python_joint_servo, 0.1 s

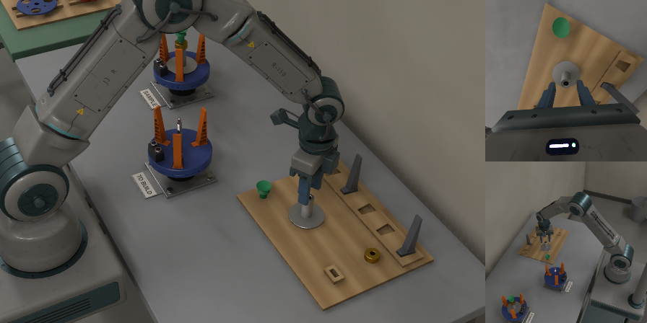R joints -1 37 -16 101 14 44 -141, 572 -97 81, 0 0 -100, 87 50 0, 42. Torso joints 552. Base. Camera -85 -939 1113, 38 64 -67, 88 -48 4
arm.servo_j([-0.015, 0.652, -0.272, 1.760, 0.237, 0.761, -2.465])
arm.gripper.move(0.042)
torso.move(0.552)
base.move(0.000, 0.000, 0.000)

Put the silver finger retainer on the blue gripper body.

arm.servo_j([-0.023, 0.688, -0.280, 1.769, 0.267, 0.720, -2.487])
torso.move(0.551)
